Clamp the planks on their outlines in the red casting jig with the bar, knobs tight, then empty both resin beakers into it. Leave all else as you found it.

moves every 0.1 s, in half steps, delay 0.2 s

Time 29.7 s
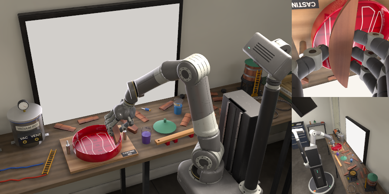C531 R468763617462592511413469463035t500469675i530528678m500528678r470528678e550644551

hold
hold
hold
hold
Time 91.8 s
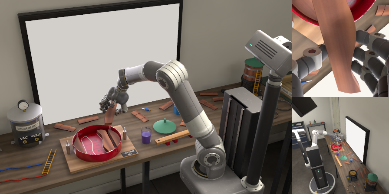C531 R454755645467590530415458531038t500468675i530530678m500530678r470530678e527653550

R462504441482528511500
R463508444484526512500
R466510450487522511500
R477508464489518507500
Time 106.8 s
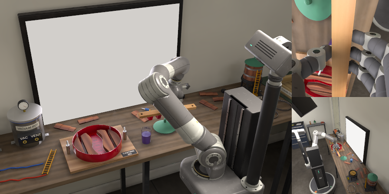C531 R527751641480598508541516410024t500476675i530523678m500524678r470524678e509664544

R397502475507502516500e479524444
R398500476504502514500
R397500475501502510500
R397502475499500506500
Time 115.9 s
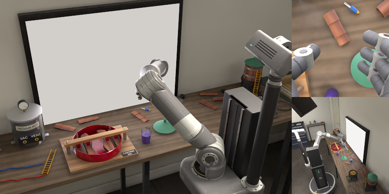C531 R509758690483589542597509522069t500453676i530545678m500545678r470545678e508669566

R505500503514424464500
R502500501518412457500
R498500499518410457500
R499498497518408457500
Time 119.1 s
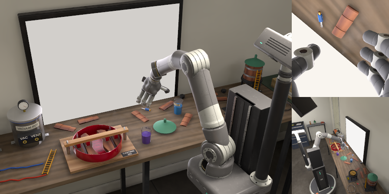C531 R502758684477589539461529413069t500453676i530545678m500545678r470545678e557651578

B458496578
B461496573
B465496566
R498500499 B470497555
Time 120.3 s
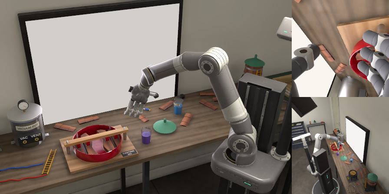C531 R488758667465589529493529405069t500453676i530545678m500545678r470545678e575651586

R503500502 B465501431
B462501424
R502500501 B460502422
B459502420
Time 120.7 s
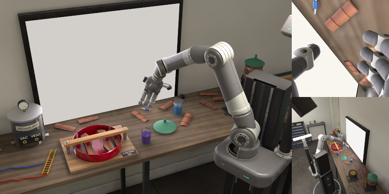C531 R513758697470589534478529407069t500453676i530545678m500545678r470545678e588651605

B461502423
B465502430
B470502439
B476501452
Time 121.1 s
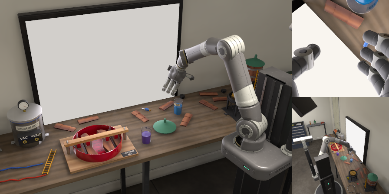C531 R557758733478589540457528414069t500453676i530545678m500545678r470545678e606651625

B483501466
R497500498 B491500481
R495500497
hold
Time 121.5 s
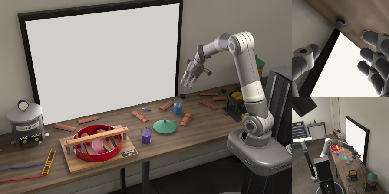C531 R578758745482589542448528419069t500453676i530545678m500545678r470545678e616651632

hold
hold
hold
R498500499
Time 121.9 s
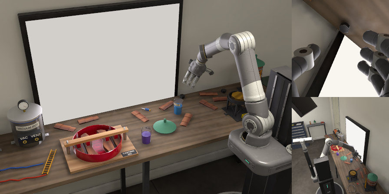C531 R578758745483589542448528419069t500453676i530545678m500545678r470545678e615651632

hold
hold
R500502500
R502512501
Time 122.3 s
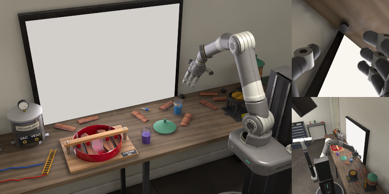C531 R578758745483589542448528419069t500453676i530545678m500545678r470545678e615651632

R504526500
R509544501
R511554502
R511560504500502500500
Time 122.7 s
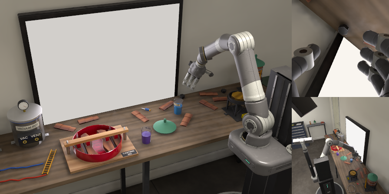C531 R578764745483589542448528419069t500453676i530545678m500545678r470545678e614652634

R511558504
R508546502
R506532501
R503516499
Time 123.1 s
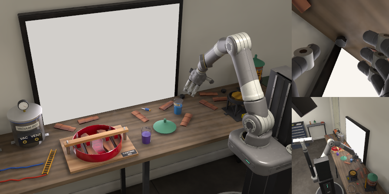C531 R581777746483589542448528420069t500453676i530545678m500545678r470545678e613655640

R501506498
hold
hold
R496504507495504501500t500504500i500496500m500496500r500496500
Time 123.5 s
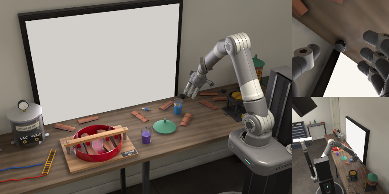C531 R581779746483589542448528420069t500453676i530545678m500545678r470545678e613656642

R489508515492510502500t500506500i500494500m500494500r500494500
R479514525486514504500t500504500i500498500m500498500r500498500
R470520531481518505500i500497500m500497500r500497500
R467524541476524505500t500505500i500495500m500495500r500495500
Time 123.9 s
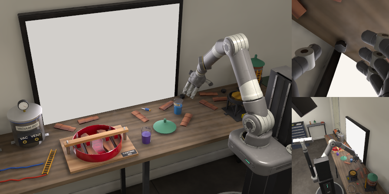C531 R579780749484591538442522422061t500457676i530541678m500541678r470541678e610659645

R467528545475526504500r500495500
R466528543477524503500i500495500m500495500r500495500
R471528539480524502500t500501500i500499500m500499500r500499500
R476532530483520502500t500505499i500497499m500497499r500497499
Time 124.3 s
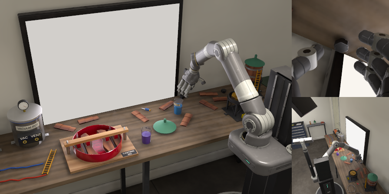C531 R571786758487596523428507431053t500460676i530537678m500537678r470537678e601672657

R483536522488514500500t500502500i500498500m500498500r500498500
R490536513495508501500t500504500
R497532505t500500501
R500524500t500504500i500498500m500498500r500498500
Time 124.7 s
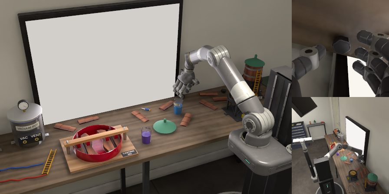C531 R567794763489598515420500440048t500463675i530535678m500535678r470535678e597684665

R498518499t500499500i500501500m500499500r500500501
R498510499i500501500r500501500
Ri500501500m500501500r500501500
Rt500504500i500497500m500496500r500495499
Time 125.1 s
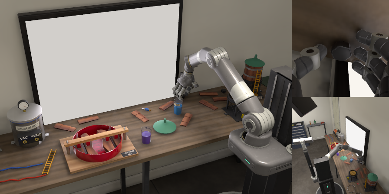C531 R567798763488598515420500440047t500464676i530534678m500534678r470535678e597686667

Rt500510500i500490501m500490500r500491500
Rt500502500i500500501m500499500r500499500
Rt500505499i500497500m500497500r500498500
Rt500509498i500494499m500495499r500495499
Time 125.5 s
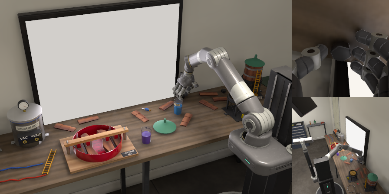C531 R567798763488598515420499440036t500469676i530531678m500528678r470529678e597686667

Rt500512497i500492499m500492499r500492499
Ri500492499r500493499
Rt500509498i500494499m500492498r500495499
Rm500489497r500496499
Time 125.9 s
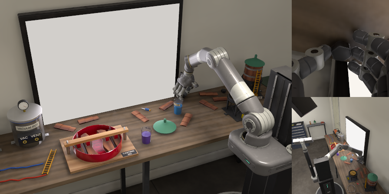C531 R567798763488598515420499440031t500474675i530526677m500529678r470524677e597686667

Rt500508498m500488497
Ri500497500m500489498
hold
Rm500489497r500499500
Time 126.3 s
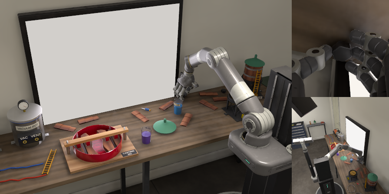C531 R567798763488598515420500440031t500475675i530522677m500529678r470521676e597686667

R500500500
R500492500
R501482498
R499464497t500503500i500501501m500490498r500501501e494488487
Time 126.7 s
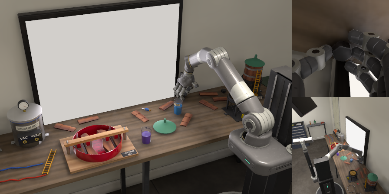C531 R567797763488598515420500440031t500475675i530520677m500529679r470520676e597685666

R498448496t500501500i500503501m500492498r500503501e496482484
R492434491501496498500t500501500
R488428481503494499500
R475430463503490502500
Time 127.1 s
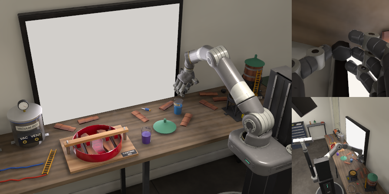C531 R567787762488598515421500439032t500473675i530522677m500528678r470522677e597681663

R465436445505486503500m500494499
R454448432510480503500
R446460422510476503500t500504499m500493499
R442472416510476503500
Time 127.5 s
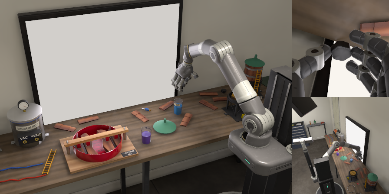C531 R557772749483597520430503429032t500473676i530523678m500528679r470522677e599668651

R442480416510476503500m500493498
R442490413510476503500m500494498
R440498412510476503500
R441500410511476502500t500503499
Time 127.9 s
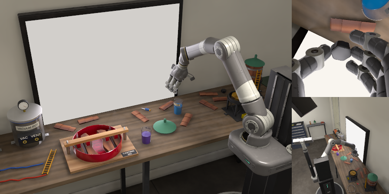C531 R546768732478595523442507419032t500473676i530523678m500528679r470522677e601659637

R439498409511476502500
R438498411512474503500
R440498412512474503500
R442496413509476501500
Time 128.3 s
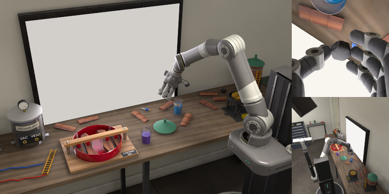C531 R532768713471592527458514410032t500473676i530523678m500528679r470522677e603653627

R440492412507476500500
R439490414506476501500
R440488412503476499500
R441484415503474499500
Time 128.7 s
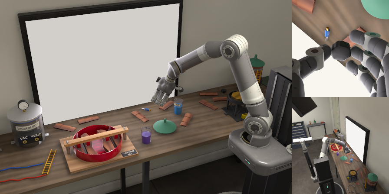C531 R517767691465590527477520405032t500472676i530523678m500528678r470522677e604651619

R439484414503474499500
R441484415501474498500e490498473
R439484414501474498500e489500475
R439484414502476501500
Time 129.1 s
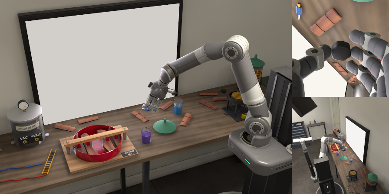C531 R506763675462590522494522403032t500472676i530523678m500528678r470522677e602650613

R442484416502476501500
R441484415502474501500
R441486415503474502500
R445486420503478502500
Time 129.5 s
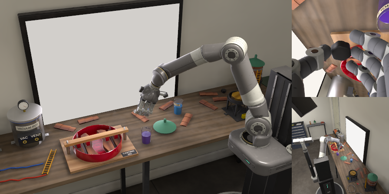C531 R490760653458589515516524404032t500472676i530523678m500528678r470522677e600650609

R452486428502480501500
R462488446502484501500
R475492467502490501500
R488496481502494501500
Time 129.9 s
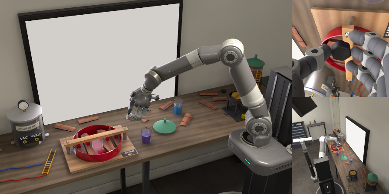C531 R481757639456589512528526408032t500472676i530523678m500528678r470522677e597652606

hold
hold
hold
hold
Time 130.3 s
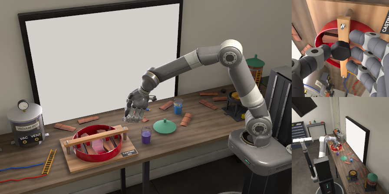C531 R480757638455589512530527408032t500472676i530523678m500528678r470522677e596652606

hold
R496506502496500495500
R492512507493500489500
R485520510488498484500
R484526512486498480500
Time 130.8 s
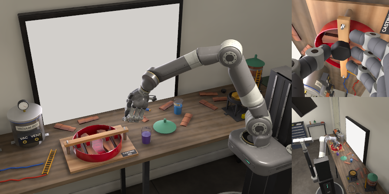C531 R479757638457590510530524408032t500472676i530523678m500528678r470522677e594653607

R480530514484498477500
R480532514483498474500
R483534513485498478500
R488530509490498485500
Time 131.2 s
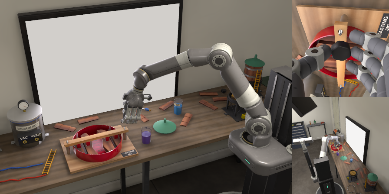C531 R476763640473596499534509407032t500472676i530523678m500528678r470522677e581663614

R494526503493498492500
R497522501
R499520502
R500514500
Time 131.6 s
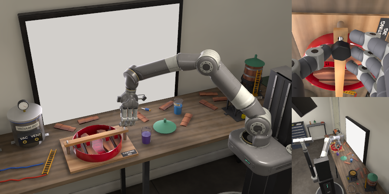C531 R474770642483598492536498407032t500472676i530523678m500528678r470522677e574670618

R501512498
R500510500
R500508500
R500504500
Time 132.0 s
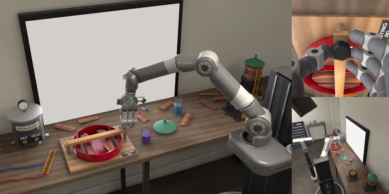C531 R474774642483598491536498407032t500473676i530523678m500528678r470522677e573671618

Rt500505499i500499500m500493499r500499500
Rt500506499
Rt500508498i500498499m500492498r500498499
Rm500491498
Rt500508498
R498502499503500495500t500507498r500499500
R498502496506500490500t500506498
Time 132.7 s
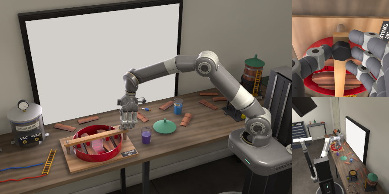C531 R474774642483598492536498407031t500474675i530521677m500528679r470521677e573671618

R496504495507500483500m500492498r500500501
R494502494509500480500t500505499
R492502493508500482500i500501501m500492498
R495502493507500488500t500505499r500501500
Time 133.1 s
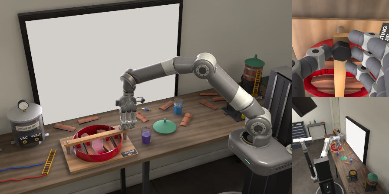C531 R473774642492600496536499407031t500474675i530521677m500528679r470520677e568676616

R497502494504500493500
Rt500505499m500493499
Rt500504499m500494499r500501500
hold
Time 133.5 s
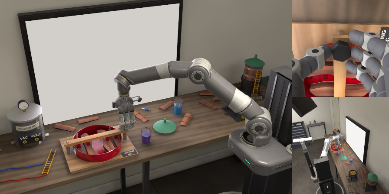C531 R473774642500600500536500407031t500473676i530522678m500527678r470521677e564679614

R498504496500506500500i500501500
R498504496500538500500t500504499
R498504496500574500500
R498502496500590500500
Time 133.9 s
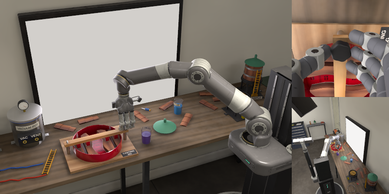C531 R473774641500600500530500405031t500473676i530523678m500527679r470522677e564679613

R498502496500592500500t500505499
R498504496500592500500i500499500e490506473
R498502496499594502500
R498502496499594502500t500506498m500494498
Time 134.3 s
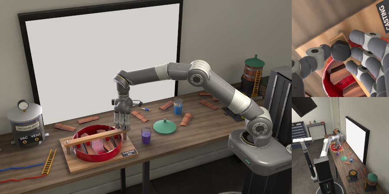C531 R473774641500600500465501406031t500472676i530523678m500527679r470522677e563680608

R497504498500592500500
R497504498498592499500
R497502498499592502500
R497502498500592500500t500508498m500494499r500499500e491512472
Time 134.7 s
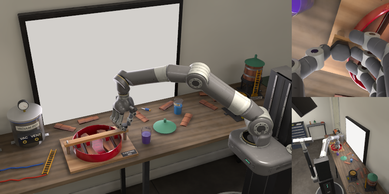C531 R473774641501600500413501451031t500472676i530522678m500527678r470522677e561681604

R497502498500586500500t500507498i500499499m500495499
R497502498500554500500t500502500i500499500m500498500
R498502499499520502500t500499500i500501500m500501500r500501500
Rt500498500i500503501m500502500r500503500
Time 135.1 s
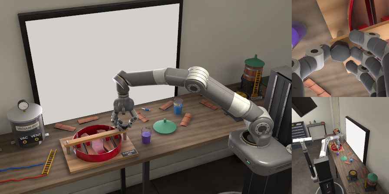C531 R473774641501600500401501512031t500472676i530522677m500527678r470521677e559683599

Rt500497500i500505500m500504500r500505500
Rt500496500i500506500m500505500r500506500
Rt500495499i500508500r500508500
Rt500496500
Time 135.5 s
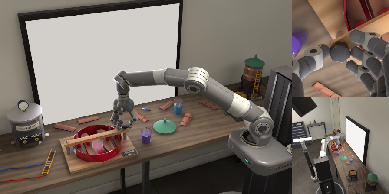C531 R473774641500600500401500516037t500469676i530525678m500529679r470524677e560683599

Rt500498500r500504501
R502502501
R501504503500492500500
R499502502500456500500r500501500
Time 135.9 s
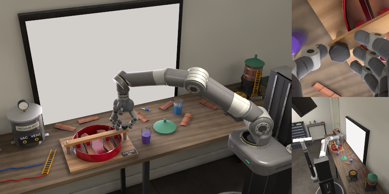C531 R473774641500600500401500516044t500465676i530532678m500532679r470531678e560683599

R500500500500418500500t500501500
R500498500500400500500
R500500500500396500500
R500500500500396500500
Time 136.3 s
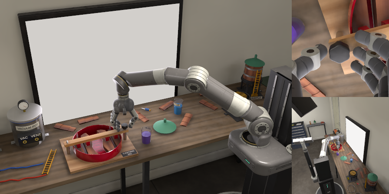C531 R473775641500600500406500465044t500466676i530532678m500532679r470532678e561682603

R500500500500396500500
R500498500500398500500e506496517
R500500500500398500500
R500500500500396500500
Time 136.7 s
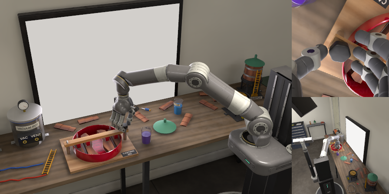C531 R473775641500600500451500413043t500466676i530532678m500532679r470532678e562680609

R502500501500396500500
R502500501500398500500
R501500498500404500500
R500500500500432500500
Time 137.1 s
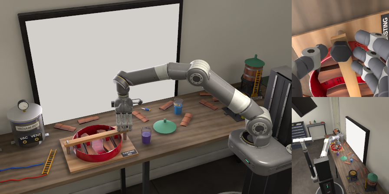C531 R473775641500600500537500407043t500466676i530532678m500532679r470532678e564679614

R500500500500464500500
R500500500500480500500
R500500500500482500500e503502518
R500500500500480500500e510504538
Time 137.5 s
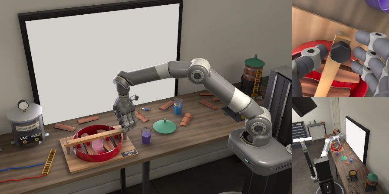C531 R473775641500600500567500425043t500466676i530532678m500532679r470532678e565679616

R500502500500480500500e512506551
R500500500498482499500e512510555
R501500498498482499500e512516560
R500502500500480500500e512522563
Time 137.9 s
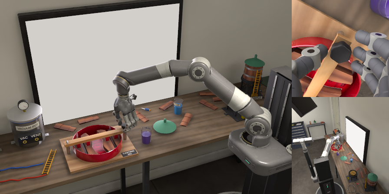C531 R473775641501600500578500438043t500466676i530532678m500532679r470532678e567681626

R500500500500480500500e512530567
R502502497498482499500e509542572
R502508492499484497500e507556571
R499502497500488500500e506564570
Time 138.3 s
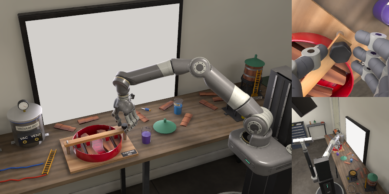C531 R473775641501600500586499448043t500466676i530532678m500532679r470532678e569687641

R495492504501494503500e507554555
R498490508e505528528
R500496500499498502500e500506507
R499500497
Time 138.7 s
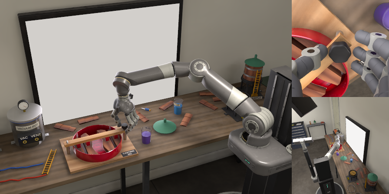C531 R473775641500600500589500455043t500466676i530532678m500532679r470532678e571698652

R498500499500500500500
hold
R501500498
hold
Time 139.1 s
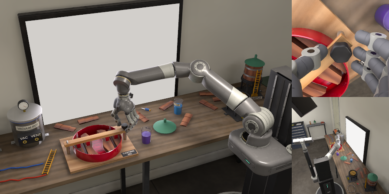C531 R473775641500600500589500455043t500466676i530532678m500532679r470532678e570698652

hold
hold
hold
hold
hold
